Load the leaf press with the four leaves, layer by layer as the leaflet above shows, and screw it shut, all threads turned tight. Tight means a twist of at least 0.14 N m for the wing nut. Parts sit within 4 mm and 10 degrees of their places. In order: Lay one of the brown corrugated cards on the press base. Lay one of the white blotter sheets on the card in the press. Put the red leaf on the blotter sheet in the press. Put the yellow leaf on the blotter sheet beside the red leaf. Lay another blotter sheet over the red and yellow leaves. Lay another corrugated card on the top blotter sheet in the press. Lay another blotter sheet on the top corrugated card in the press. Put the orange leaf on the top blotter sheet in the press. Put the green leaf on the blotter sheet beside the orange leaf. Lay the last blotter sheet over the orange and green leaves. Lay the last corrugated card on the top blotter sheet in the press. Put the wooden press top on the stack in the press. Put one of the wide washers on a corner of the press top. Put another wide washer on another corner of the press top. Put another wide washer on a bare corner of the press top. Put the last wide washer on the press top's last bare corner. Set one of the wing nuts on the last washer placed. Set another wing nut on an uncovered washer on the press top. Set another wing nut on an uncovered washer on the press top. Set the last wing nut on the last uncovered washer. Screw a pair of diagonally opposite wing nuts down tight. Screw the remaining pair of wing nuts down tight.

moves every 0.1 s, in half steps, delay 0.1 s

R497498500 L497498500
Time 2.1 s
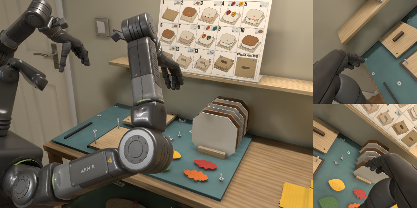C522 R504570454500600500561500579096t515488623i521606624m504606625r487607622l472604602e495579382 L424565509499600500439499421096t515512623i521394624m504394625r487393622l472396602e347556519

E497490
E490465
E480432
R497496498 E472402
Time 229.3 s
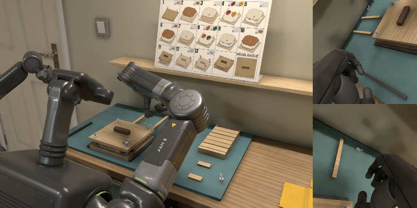C522 R505615508512599494572495570016t517525606i518569607m506543575r490541566l478540559e522575425 L413608512500600500410500457016t517475607i517432608m506456574r490460566l479461559e331604480

R579508579484466472500
R575522577484466472500
R569540569483466473500
R563558563481466474500
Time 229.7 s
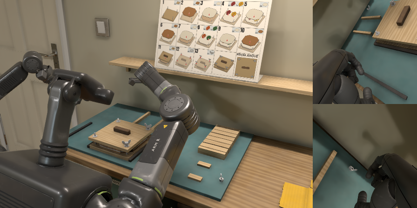C522 R521619524533593487551494586016t517525606i518569607m506544574r490541566l478540559e516583433 L413608512500600500410500457016t517475607i517432608m506456574r490460566l479461559e331604480

R555568556480470477500e466586549
R543564544484474479500e469584543
R529552527488482486500e471562530
R519526513493490492500
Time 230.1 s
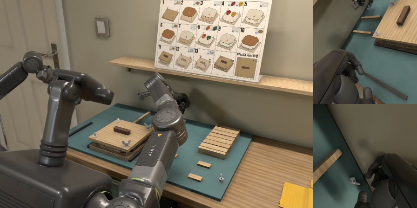C522 R531631534548586483535500594016t517525606i518569607m506544574r490541566l478540559e510597441 L413609512500600500410500457016t517475607i517432608m506456574r490460566l479461559e331604480

R506512503498496497500
hold
hold
hold
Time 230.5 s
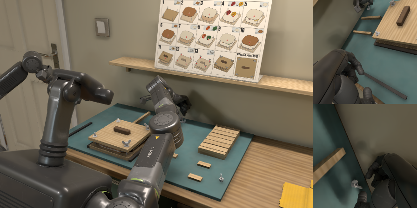C522 R532633535550585482533500594016t517525606i518569607m506544574r490541566l478540559e509599441 L413608512500600500410500457016t517475607i517432608m506456574r490460566l479461559e331604480

hold
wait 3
R499504494
R499510494
R500516496
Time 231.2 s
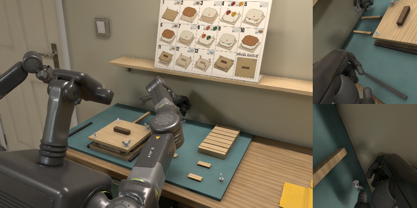C522 R531634534550585483533500594016t517525606i518569607m506544574r490541566l478540559e510599441 L413608512500600500410500457016t517475607i517432608m506456574r490460566l479461559e331604480

R500518496
R500516496
R503512496
R500508496
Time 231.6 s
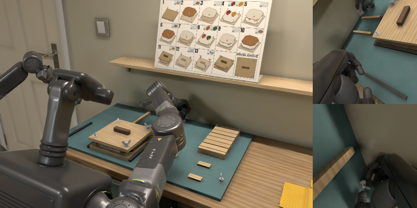C522 R531638534550585483533500594016t517525606i518569607m506544574r490541566l478540559e511601441 L413609512500600500410500457016t517475607i517432608m506456574r490460566l479461559e331604480

R500506496
R500502496
Ri500499501
Rt500500501
hold
Rt500502501i500498501
Rt500505500i500495500
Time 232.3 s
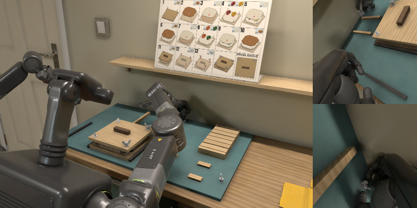C522 R531638534550585483533500594015t517526606i517569607m506544574r490541566l478540559e511601441 L413609512500600500410500457016t517475607i517432608m506456574r490460566l479461559e331604480

hold
Ri501495500
Ri501495500
Rt500501500
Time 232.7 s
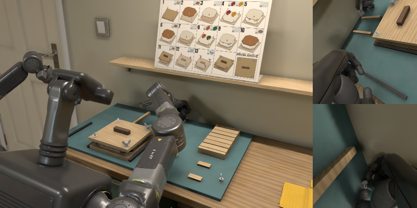C522 R531638535550585483533500594008t517530606i518564607m506544574r490541566l478540559e511601441 L413609512500600500410500457016t517475607i517432608m506456574r490460566l479461559e331604480

Rt500502500i500496500
Rt500503500i500496501
Rt500503500i500496501
Rt501503500i501496501
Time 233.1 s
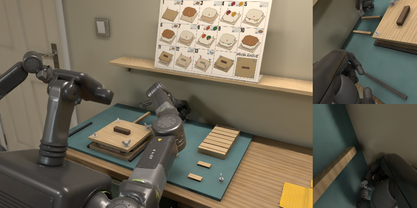C522 R531638534550585483533500594004t517533606i518560607m506543574r490541566l478540559e511601441 L413609512500600500410500457016t517475607i517432608m506456574r490460566l479461559e331604480

Rt501499500i500499500
Rt500501499i500498499m500500499l501500499
Rt500503498i500496498m500500497r500500497l501500497
Rm500500497
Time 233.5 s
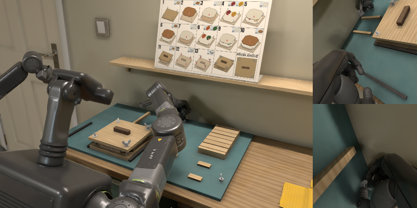C522 R531638534550585483533500594003t517533606i518559607m506544573r490541565l479540559e511601441 L413609512500600500410500457016t517475607i517432608m506456574r491460566l479461559e331604480

Rt501504499i501496499m500500497r500500497l501500497
R500498496m500500497r500500497
R500496496m500500497l500500498
R500490496i500495498m500500497r500500497l500500498
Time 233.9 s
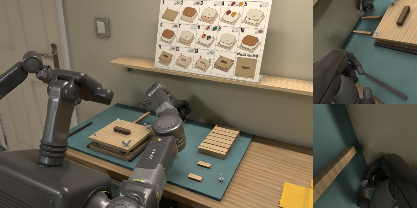C522 R531638534550585483533500594002t518534606i519558607m506544569r490541561l479540555e511601441 L413609512500600500410500457016t517475607i517432608m506456574r490460566l479461559e331604480

R497484495t500502499i500497499m500500497l500500498
R489474492i500498499r499501498l500501499
R475470489500498500500r499501500
R450468480500494500500t500502499m500500501l500500501
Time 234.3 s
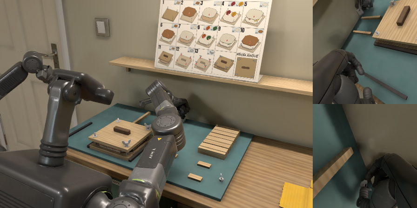C522 R530635534550585483533500594002t518534606i518558608m506544566r490541559l479540553e510599441 L413608512500600500410500457016t517475607i517432608m506456574r490460566l479461559e331604480

R427468472500492500500
R406468468500490500500
R395468465500488500500
R390470463500488500500i501497499
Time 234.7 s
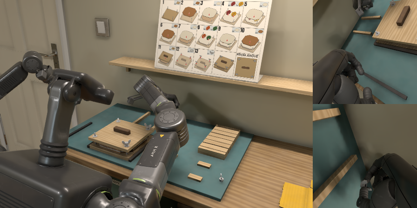C522 R513628529551585486526500596002t518534606i518558608m506544567r490541559l478540554e512594439 L413608512500600500410500457016t517475607i517432608m506456574r490460566l479461559e331604480

R390470463500488500500t500503499
R391470465498490501500i501496498m500501499r500501499l500501499
R391468465499490503500t500504498m500501498r500501498l500501498
R388468464501488502500t500503499i500497499e453474506
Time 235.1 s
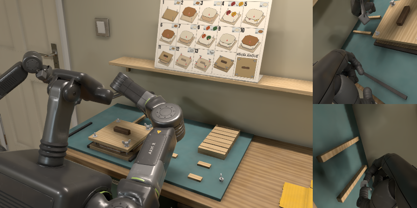C522 R490623522552585490518500598002t517534606i519558608m506544566r490542559l478541554e507589439 L413608512500600500410500457016t517475607i517432608m506456574r490460566l479461559e331604480

R393470464500488500500t500502499i500498499m500499500r500500501l501500500e449472503
R405476466500490500500m500499502l501499501e450480505
R421480473498492501500l501499502e453490506
R445490480498494501500r500500501e467494503
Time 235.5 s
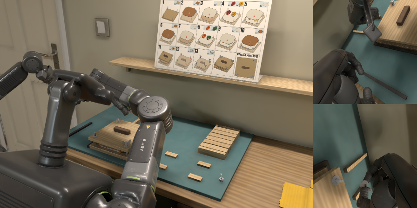C522 R469617516553585495510499599002t517534606i519558608m506544566r490542559l479540553e497584440 L413608512500600500410500457016t517475607i517432608m506456574r490460566l479461559e331603480

R471498489e480502505
R491502496e494506501
hold
hold
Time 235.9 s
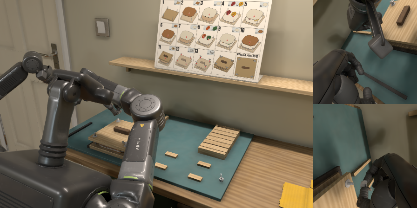C522 R463617514553585495508500600002t517534606i519558608m506544567r490542560l479540554e495584440 L413609512500600500410500457016t517475607i517432608m506456574r490460566l479461559e331604480

R500498496
hold
hold
R503498498
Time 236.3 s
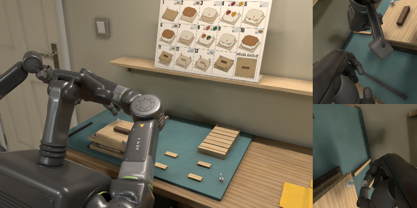C522 R463617514553585495508500600002t517534606i519558608m506544567r490542560l479540554e495584440 L413608512500600500410500457016t517475607i517432608m506456574r490460566l479461559e331604480

hold
R503496498
R503496498
hold
hold
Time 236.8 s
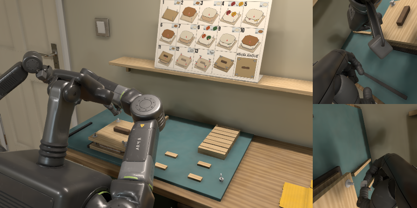C522 R463617514553585495509500600002t517534606i519558608m506544567r490542560l479540554e495584440 L413609512500600500410500457016t517475607i517432608m506456574r490460566l479461559e331604480

hold
R499504498
R498510497
R498514497
R501512497
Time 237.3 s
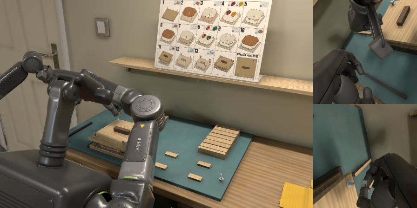C522 R463619514553585495508500600002t517534606i519558608m506544567r490542560l479540554e496585440 L413609512500600500410500457016t517475607i517432608m506456574r490460566l479461559e331604480

R501512497
R501510497
R501508497
R501508497
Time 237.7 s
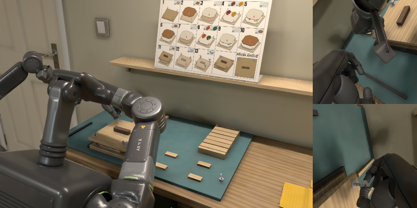C522 R463621514553585495509500600002t517534606i519558608m506544567r490542560l479540554e496586441 L413609512500600500410500457016t517475607i517432608m506456574r490460566l479461559e331604480

R501508497
R501506497
R501506497
R501506497
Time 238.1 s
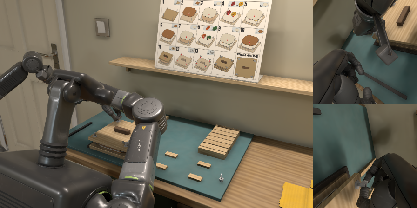C522 R463623514553585495509500600002t517534606i519558608m506544567r490542560l479540554e497587441 L413609512500600500410500457016t517475607i517432608m506456574r490460566l479461559e331604480

R501504497
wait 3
Rt500501500m500500501
R501500497i500499500
Rt500499500i500501500m500500499
Rt500499500i500502500m500500499
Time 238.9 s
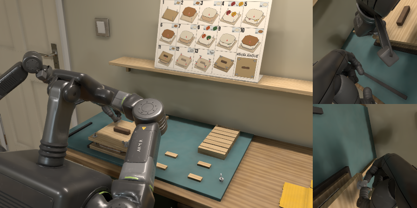C522 R463624514553585495509500600003t517533606i518559608m506544567r490542560l479540554e497588441 L413609512500600500410500457016t517475607i517432608m506456574r490460566l479461559e331604480

Rt500498500i500502500
Rt500497501i500503500
Rt500494501i499506500m500500501r500500501l500500501
Rt500493501i499508500m500500504r500500502l500500502
Rt500496500i499506500m500500506
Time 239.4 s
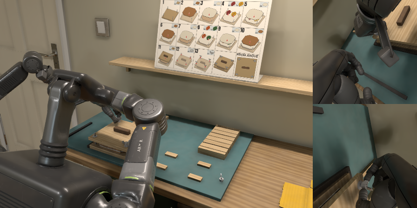C522 R463625514553585495509500600011t517528607i518564608m506543567r490542561l479540555e497588441 L413609512500600500410500457016t517475607i517432608m506456574r490460566l479461559e331604480

Rt500498499m500500505r500500502l500500502
R501496497t500500499m500500503r500500502
R501492497r500500502l500500502
R503486496m500500501r500500502
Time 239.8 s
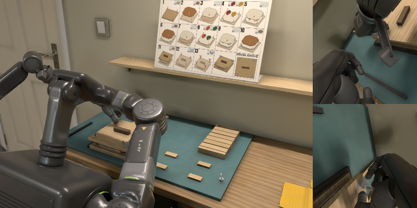C522 R463624514553585495509500600016t517525606i517568608m506543573r490542563l478540557e497588441 L413609512500600500410500457016t517475607i517432608m506456574r490460566l479461559e331604480

R504476495500498500500
R510468490498494501500r500499501
R528466473494488506500l501499501e545478482
R550468454490480510500r500499501e576464464
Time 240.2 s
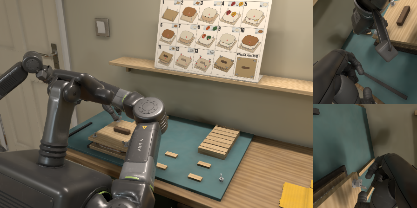C522 R464620513552585496505501600016t517525606i517568608m506543574r490541565l478540558e501585439 L413609512500600500410500457016t517475607i517432608m506456574r490460566l479461559e331604480

R573472434486472512500e611474449
R587480421483464514500e628498442
R594490417482460517500e633520434
R593488413483458519500e627530424
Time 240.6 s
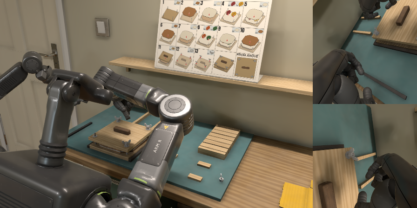C522 R479615500545589498483511598016t517525606i517568608m506543574r490540566l479539559e526582426 L413609512500600500410500457016t517475607i517432608m506456574r490460566l479461559e331604480

R594494410482458517500e617542418
R595498412482458517500e602546415
R594498415484458516500
R596498414484458516500
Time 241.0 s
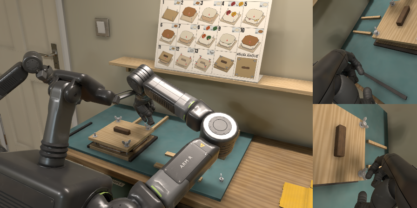C522 R498615482534594499453518586016t517525606i517568608m506543574r490540566l479539559e549591408 L413608512500600500410500457016t517475607i517432608m506456574r490460566l479461559e331604480

R596498414485456518500
R596498414486456517500
R596498414488456516500e541542417
R596500414491456517500e530532423
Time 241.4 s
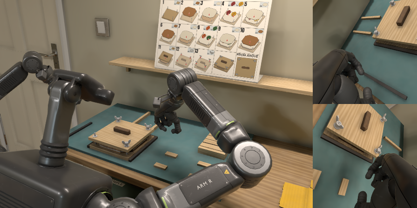C522 R518615464523597500427518566016t517525606i517568608m506543574r490540566l479539559e560601390 L413609512500600500410500457016t517475607i517432608m506456574r490460566l479461559e331604480

R594502415491456517500
R594510417493454516500
R584530425493454516500
R578550431494456515500
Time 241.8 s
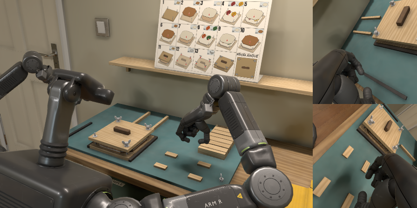C522 R536616447512599501408511538016t517525606i517568608m506543574r490540566l479539559e564609376 L413608512500600500410500457016t517475607i517432608m506456574r490460566l479461559e331604480

R569566438496458514500
R559570446496460514500
R543558462496470509500
R527538475498480505500e501510490
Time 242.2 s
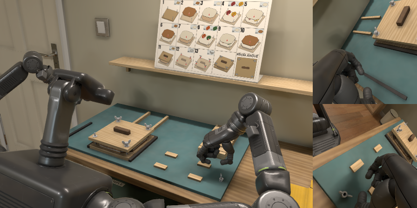C522 R550630435501600501400501509016t517525606i517568608m506543574r490540566l479539559e565617369 L413608512500600500410500457016t517475607i517432608m506456574r490460566l479461559e331604480

R511516487
hold
R499498498
hold
